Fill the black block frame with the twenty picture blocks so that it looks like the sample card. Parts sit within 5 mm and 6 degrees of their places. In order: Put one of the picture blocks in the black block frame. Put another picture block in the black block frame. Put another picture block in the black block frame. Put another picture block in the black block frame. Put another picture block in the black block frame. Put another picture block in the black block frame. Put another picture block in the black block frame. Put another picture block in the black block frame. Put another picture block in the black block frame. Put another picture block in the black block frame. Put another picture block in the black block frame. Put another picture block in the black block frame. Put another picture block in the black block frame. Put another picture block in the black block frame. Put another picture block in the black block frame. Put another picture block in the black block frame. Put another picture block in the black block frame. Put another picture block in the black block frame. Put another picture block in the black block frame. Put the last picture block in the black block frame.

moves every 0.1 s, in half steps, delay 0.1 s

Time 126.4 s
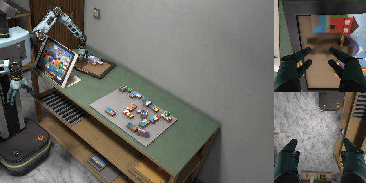C536 R371752542500600500558500581112t519434631i519566631m481566631r481434631e297708524 L425809757500600500542500591044t519530631i519470631m481470631r481530631e371701746

B556497500
B559497500
B562496500
B564496500
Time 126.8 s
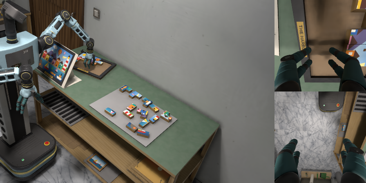C536 R390752526500600500558500581112t519434631i519566631m481566631r481434631e316708509 L444809741500600500542500591044t519530631i519470631m481470631r481530631e390701731

B566496500
B567497500
B567497500
B567496500
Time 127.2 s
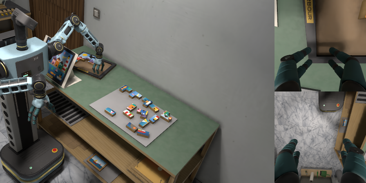C536 R412752509500600500558500581112t519434631i519566631m481566631r481434631e338708492 L466809724500600500542500591044t519530631i519470631m481470631r481530631e412701713

B566496500
B565496500
B564497500
B561497500
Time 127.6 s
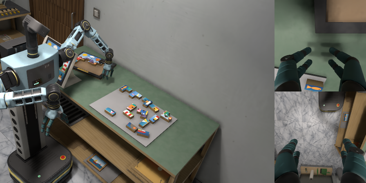C536 R436752489500600500558500581112t519434631i519566631m481566631r481434631e359708474 L490809704500600500542500591044t519530631i519470631m481470631r481530631e434701696

B558497500
B555497500
B551497500
B546497500
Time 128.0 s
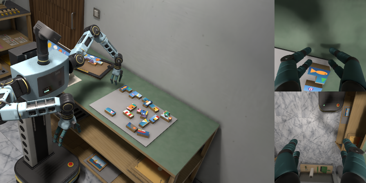C536 R452752477500600500558500581112t519434631i519566631m481566631r481434631e378708460 L506809692500600500542500591044t519530631i519470631m481470631r481530631e452701681

B541497500
B536498500
B531499500
B525499500
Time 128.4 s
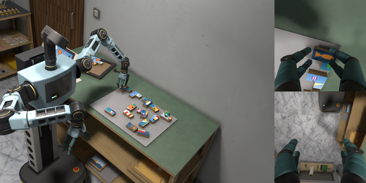C536 R465752466500600500558500581112t519434631i519566631m481566631r481434631e390708450 L519809681500600500542500591044t519530631i519470631m481470631r481530631e464701672

B519499500
B513499500
B507499500
hold
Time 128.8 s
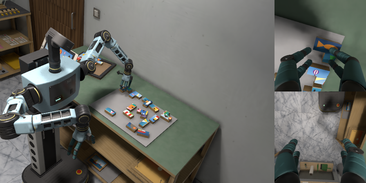C536 R469752463500600500558500581112t519434631i519566631m481566631r481434631e394708446 L523809678500600500542500591044t519530631i519470631m481470631r481530631e469700668

hold
hold
hold
hold
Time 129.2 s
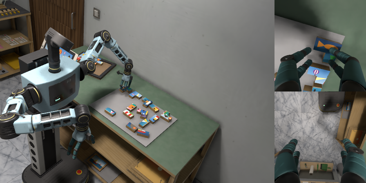C536 R468752463500600500558500581112t519434631i519566631m481566631r481434631e394708446 L523809678500600500542500591044t519530631i519470631m481470631r481530631e469701668

hold
hold
L499496499
L510492490500502500500
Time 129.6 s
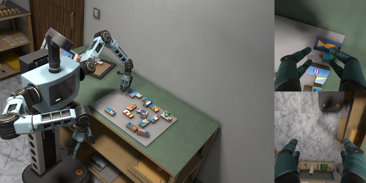C536 R468752463500600500558500581112t519434631i519566631m481566631r481434631e394708446 L523809678500600500542500591044t519530631i519470631m481470631r481530631e469701668

L524486479500506500500
L547484459500510500500
L571484441500516500500
L593488423500520500500
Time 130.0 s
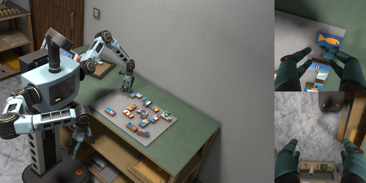C536 R468752463500600500558500581112t519434631i519566631m481566631r481434631e394708446 L531807672500600500548500588044t519530631i519470631m481470631r481530631e472701667

L607490412500524500500
L617494405501526499500
L620496402500526497500
L621498401500526497500
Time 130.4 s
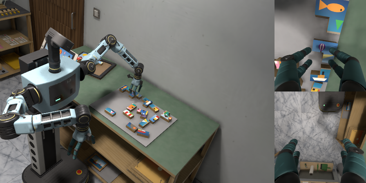C536 R468752463500600500558500581112t519434631i519566631m481566631r481434631e394708446 L547806659499600500558500582044t519530631i519470631m481470631r481530631e483709665

L621500401500526497500
L621504401500526497500
L620508402500526497500
L608510411500522497500
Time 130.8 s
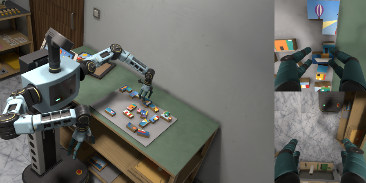C536 R468752463500600500558500581112t519434631i519566631m481566631r481434631e394708446 L567807644499600500569500572044t519530631i519470631m481470631r481530631e495728659

L596512420500520497500e573602409
L571514436501516499500
L550514451501512499500
L527510471
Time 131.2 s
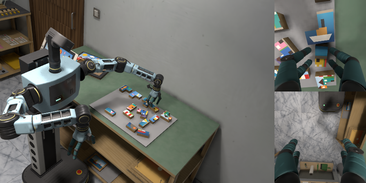C536 R468752463500600500558500581112t519434631i519566631m481566631r481434631e394708446 L580809633499600499576501565044t519530631i519470631m481470631r481530631e505742647

hold
hold
hold
hold
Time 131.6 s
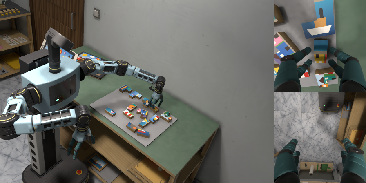C536 R468752463500600500558500581112t519434631i519566631m481566631r481434631e394708446 L582810632500600500576500565044t519530631i519470631m481470631r481530631e507743644

hold
L499500499
L499504501
L499510501500502497500
L499512501
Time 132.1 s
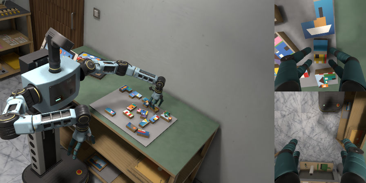C536 R468752463500600500558500581112t519434631i519566631m481566631r481434631e394708446 L582811632500600500577500564044t519530631i519470631m481470631r481530631e507743644

L497514500
L497512500
L497512500
L497512500
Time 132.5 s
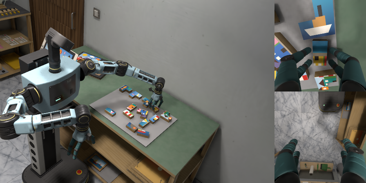C536 R468752463500600500558500581112t519434631i519566631m481566631r481434631e394708446 L582813632501600500577500564044t519530631i519470631m481470631r481530631e507744643

L497514500
hold
L497506500
hold
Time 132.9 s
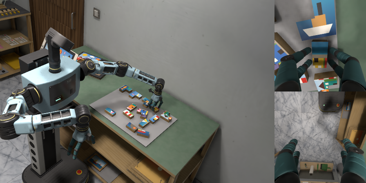C536 R468752463500600500558500581112t519434631i519566631m481566631r481434631e394708446 L582815632501600500577499564044t519530631i519470631m481470631r481530631e507745643

Lt500498500i500502500m500502500r500498500
Lt500491500i500508500m500508500r500491500
Lt500497500i500506499m500505499r500494499
Lt500496500i500505500m500504500r500495500
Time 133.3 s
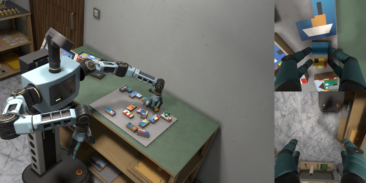C536 R468752463500600500558500581112t519434631i519566631m481566631r481434631e394708446 L582816632501600500577499564037t519526631i519473631m481473631r481526631e507745643

Lt500498500
Lt500494499i500509499m500508499r500491498
Lt500491498i500515496m500514497r500485496
Lt500490497m500515496r500484495
hold
Li500515496
Lr500486496
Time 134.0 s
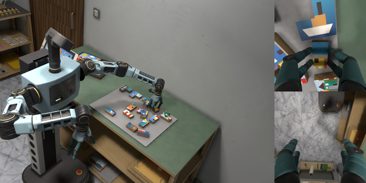C536 R468752463500600500558500581112t519434631i519566631m481566631r481434631e394708446 L582816632501600500577499564035t519525630i519474631m481474631r481525631e507745643

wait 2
L497486500
L497472500
L497454500
L494444503
L484450513500494500500
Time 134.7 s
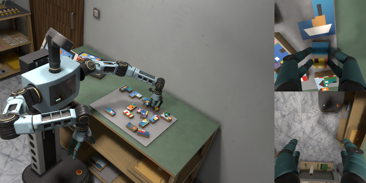C536 R468752463500600500558500581112t519434631i519566631m481566631r481434631e394708446 L582812632501600500577499564034t519525630i519474631m481474631r481525631e506743644

L470462527500486500500
L447476552500472500500
L426482573499460501500
L403486595499450501500
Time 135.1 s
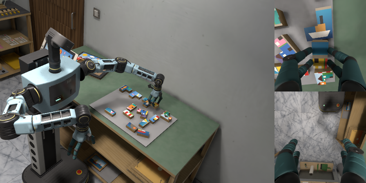C536 R468752463500600500558500581112t519434631i519566631m481566631r481434631e394708446 L577806637501600500571499570034t519525630i519474631m481474631r481525631e501736653

L390488611499442501500
L380490620499436501500e423374556
L376490625499432501500e425386540
L374494626499432501500e425402529
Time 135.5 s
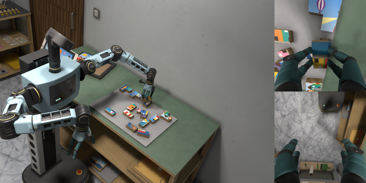C536 R468752463500600500558500581112t519434631i519566631m481566631r481434631e394708446 L561805653502600501547499588034t519525630i519474631m481474631r481525631e489717663

L373496627497432503500
L374496629499432501500
L374496629499430501500
L376496628499432501500
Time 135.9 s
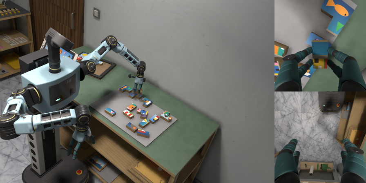C536 R468752463500600500558500581112t519434631i519566631m481566631r481434631e394708446 L540804675501600500508500600034t519525630i519474631m481474631r481525631e477705666

L376498628500432503500
L376498627500432503500e443480511
L377498626501432501500e446492514
L376500625501434501500e448500515
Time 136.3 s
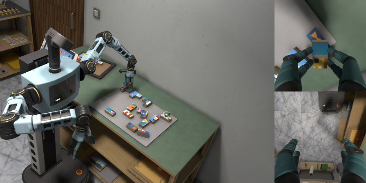C536 R468752463500600500558500581112t519434631i519566631m481566631r481434631e394708446 L523804693501600500476501597034t519525630i519474631m481474631r481525631e468700668

L376500625501434501500e453508515
L376502625500434500500e457518517
L377502623500434500500e459528518
L379502625501434501500e464540521
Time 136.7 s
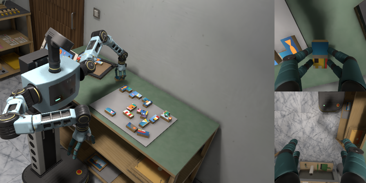C536 R468752463500600500558500581112t519434631i519566631m481566631r481434631e394708446 L502805715501600499439501579034t519525630i519474631m481474631r481525631e461703670

L380502623501434501500
L387504613501440501500
L400504598501446501500
L423504576501460501500
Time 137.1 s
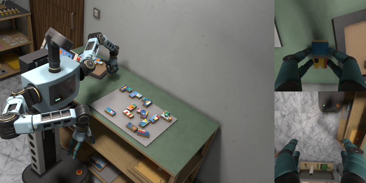C536 R468752463500600500558500581112t519434631i519566631m481566631r481434631e394708446 L486806731501600499418501558034t519525630i519474631m481474631r481525631e456711674

L447504552501472501500
L471502531501484501500
L486500514
hold
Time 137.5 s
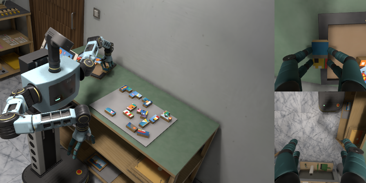C536 R468752463500600500558500581112t519434631i519566631m481566631r481434631e394708446 L478806739501600499410501544034t519525630i519474631m481474631r481525631e455717675

hold
hold
hold
B497499500
B489498500
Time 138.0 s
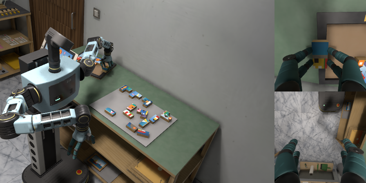C536 R468752463500600500558500581112t519434631i519566631m481566631r481434631e394708446 L477807740500600500410500544034t519525630i519474631m481474631r481525631e455717675

B477495500
B464492501
B453490501
B445489501
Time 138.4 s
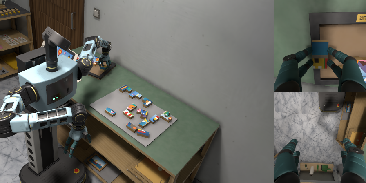C536 R459752468499600500558500582112t519434631i519566631m481566631r481434631e381708452 L467807744500600500410500543034t519525630i519474631m481474631r481525631e442718681

B439487501
B436486501
B435487501
L499498499 B438487501
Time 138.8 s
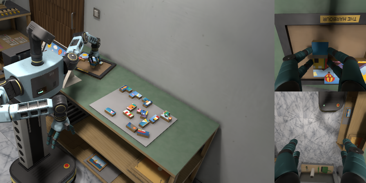C536 R434752479500600500558500582112t519434631i519566631m481566631r481434631e357708462 L442807755500600500410500543034t519525630i519474631m481474631r481525631e417717691

B443488501
B450489501
B459492501
B471494501
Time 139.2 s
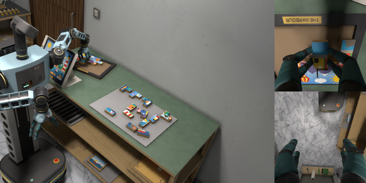C536 R412752489500600500557500582112t519434631i519566631m481566631r481434631e338708471 L420807765501600499410501543034t519525630i519474631m481474631r481525631e397718700

B484496500
hold
hold
hold
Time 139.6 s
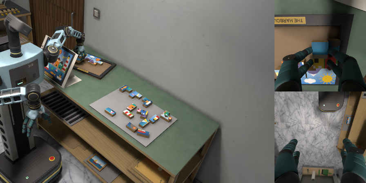C536 R407752491500600500557500582112t519434631i519566631m481566631r481434631e334708473 L414807767500600500410501543034t519525630i519474631m481474631r481525631e393718702

hold
hold
hold
L496500501
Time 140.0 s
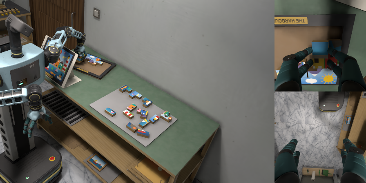C536 R407752490500600500557500582112t519434631i519566631m481566631r481434631e334708473 L415807767500600500410500543034t519525630i519474631m481474631r481525631e393718702

L496504504
L494508506
L493510504e494518503
L494510503e490516501
